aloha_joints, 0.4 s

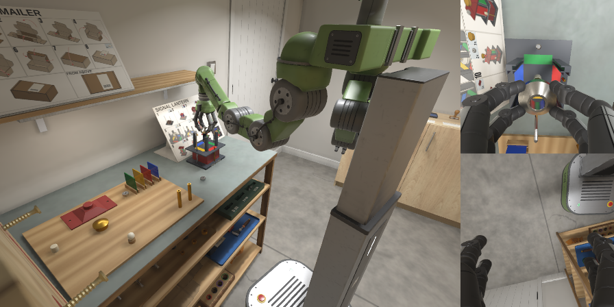R joints 73 -58 92 78 121 146 -42, 164 -463 89, 0 0 -100, 0 100 0, 126, tips 18 -74 147, 18 74 147, -18 74 147, -18 -74 147. L joints -8 34 40 43 107 163 130, 631 118 179, 0 0 -100, -97 -25 0, 29, tips 19 22 146, 18 -23 146, -18 -23 146, -18 24 146. Torso joints 743. Base. Camera -272 745 635, 66 -58 -48, -65 -76 3
[-0.143, 0.602, 0.699, 0.759, 1.868, 2.836, 2.268, 0.23, 0.019, 0.022, 0.146, 0.018, -0.023, 0.146, -0.018, -0.023, 0.146, -0.018, 0.024, 0.146, 1.269, -1.011, 1.602, 1.365, 2.112, 2.555, -0.728, 1.00, 0.018, -0.074, 0.147, 0.018, 0.074, 0.147, -0.018, 0.074, 0.147, -0.018, -0.074, 0.147, 0.743, 0.000, 0.000, 0.000]

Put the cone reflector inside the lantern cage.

[-0.142, 0.570, 0.647, 0.784, 2.030, 2.655, 2.430, 0.11, 0.018, 0.011, 0.142, 0.019, -0.009, 0.141, -0.017, -0.008, 0.141, -0.017, 0.010, 0.142, 1.269, -1.009, 1.599, 1.365, 2.114, 2.553, -0.727, 1.00, 0.018, -0.074, 0.147, 0.018, 0.074, 0.147, -0.018, 0.074, 0.147, -0.018, -0.074, 0.147, 0.744, 0.000, 0.000, 0.000]
